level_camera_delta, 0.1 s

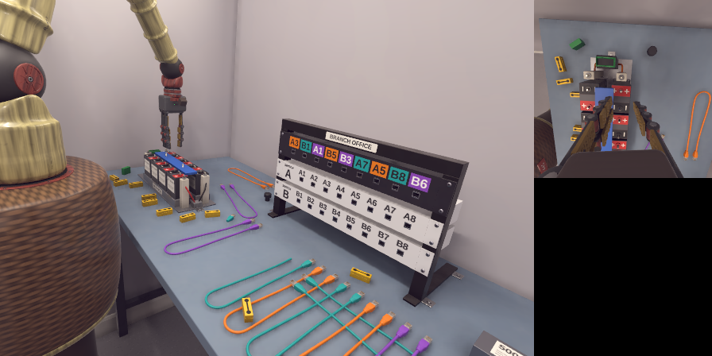R -347 290 1166, 0 100 -1, 71 1 71, 42. Base. Camera 440, 3 33 94, 100 -9 0

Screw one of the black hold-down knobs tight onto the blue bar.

R492504555501491500500 B500500500
